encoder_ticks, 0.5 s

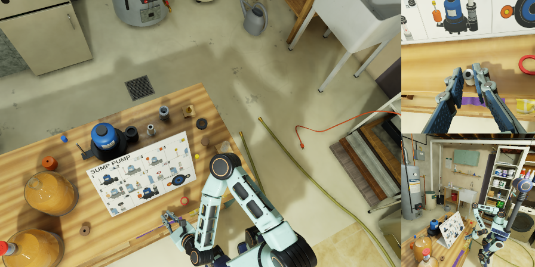R joints -3 88 48 135 24 -97 139, 371 286 35, 74 18 -64, 23 -97 0, 19. Torso joints 399. Base. Camera 183 335 1388, 33 -25 -91, -45 -89 8
2015,3049,2598,3583,2322,942,3633,19,399,0,0,2048

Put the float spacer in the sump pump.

2040,2997,2660,3621,2379,945,3606,0,399,0,0,2048
